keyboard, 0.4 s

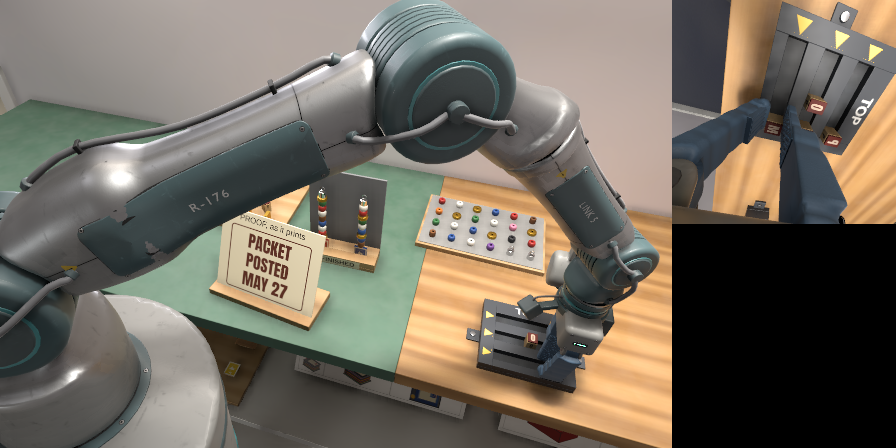R 355 656 443, 0 100 3, 30 -3 95, 19. Base. Camera 686, 1 65 76, 100 -2 0

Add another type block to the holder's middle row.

> w1 z15
